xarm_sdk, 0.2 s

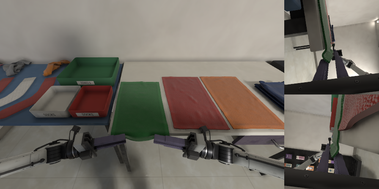R 373 -61 830, 21 98 0, -1 0 -100, 14. L 374 82 830, 21 -98 0, 0 0 100, 19. Base. Head 0 43. Camera 153 0 1290, 73 0 -68, 0 -100 0
right.set_servo_cartesian([372.7, -60.8, 830.3, -89.9, 0.3, -12.1])
right.set_gripper_position(93)
left.set_servo_cartesian([373.7, 81.6, 830.3, 89.9, 0.2, 12.2])
left.set_gripper_position(125)
base.move(0.0, 0.0, 0.0)
head.move(0.1, 43.0)

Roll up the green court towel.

right.set_servo_cartesian([373.7, -60.8, 824.3, -89.8, -0.2, -12.1])
right.set_gripper_position(46)
left.set_servo_cartesian([374.7, 81.6, 824.3, 89.9, 0.1, 12.2])
left.set_gripper_position(45)
base.move(-0.1, 0.0, 0.0)
